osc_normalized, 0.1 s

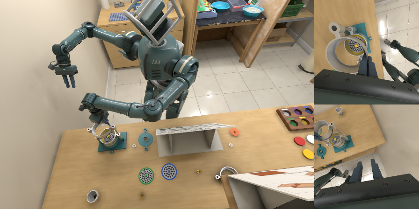R 492 -327 319, 40 29 -87, 60 -80 1, 26. L 505 -26 221, -1 1 -100, -95 -32 1, 3. Base. Camera 605 500 983, -41 -39 -83, -63 77 -6

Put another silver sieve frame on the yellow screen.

[0.000, 0.000, 0.000, 0.000, 0.000, 0.000, 0.54, 0.000, -0.001, -0.035, 0.000, 0.000, 0.000, 1.00, 0.000, 0.000, 0.000]
